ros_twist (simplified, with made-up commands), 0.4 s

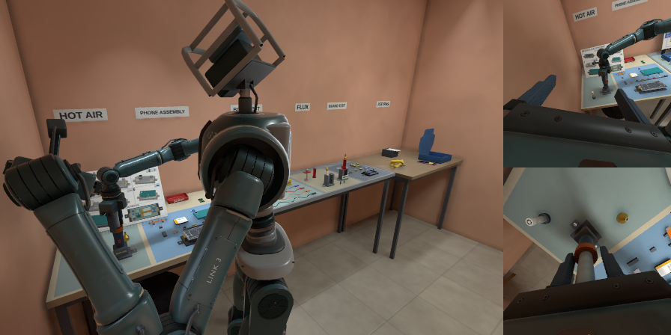R 522 -227 134, 1 -1 -100, -6 -100 1, 48. L 422 174 470, 44 -86 -25, -85 -31 -43, 110. Base. Camera 92 691 637, -11 -95 -29, -99 12 0

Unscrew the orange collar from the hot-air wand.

right_twist: {linear: {x: -0.001, y: 0.001, z: 0.002}, angular: {x: 0.03, y: -0.01, z: -1.82}}
right_gripper: {position: 0.048}
left_twist: {linear: {x: 0.000, y: 0.000, z: 0.000}, angular: {x: 0.00, y: 0.00, z: 0.00}}
left_gripper: {position: 0.110}
cmd_vel: {linear: {x: 0.000, y: 0.000}, angular: {z: 0.000}}
